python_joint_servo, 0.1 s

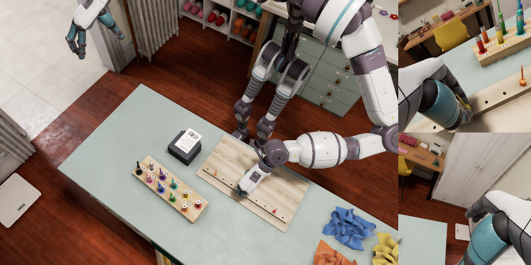R joints 95 46 -49 97 57 -104 47, 750 -291 586, -1 0 -100, 98 -20 -1, 119, tips 21 -13 152, 30 130 154, 6 130 155. L joints 31 56 -43 114 21 -60 65, 614 289 47, 8 -11 -99, -98 -17 -6, 0, tips 22 -46 153, 25 -73 155, 9 -54 89. Torso joints 550. Base. Camera 1027 415 1242, -35 -33 -87, -70 72 1
right.servo_j([1.658, 0.800, -0.863, 1.689, 0.997, -1.812, 0.812])
right.gripper.move(0.119)
right.move_thumb(0.021, -0.013, 0.152)
right.move_index(0.030, 0.130, 0.154)
right.move_middle(0.006, 0.130, 0.155)
left.servo_j([0.535, 0.985, -0.752, 1.995, 0.367, -1.042, 1.143])
left.gripper.move(0.000)
left.move_thumb(0.022, -0.046, 0.153)
left.move_index(0.025, -0.073, 0.155)
left.move_middle(0.009, -0.054, 0.089)
torso.move(0.550)
base.move(0.000, 0.000, 0.000)

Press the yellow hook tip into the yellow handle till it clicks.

left.servo_j([0.567, 0.988, -0.750, 2.018, 0.396, -1.081, 1.136])
left.move_thumb(0.023, -0.063, 0.147)
left.move_index(0.027, -0.057, 0.149)
left.move_middle(0.009, -0.054, 0.085)
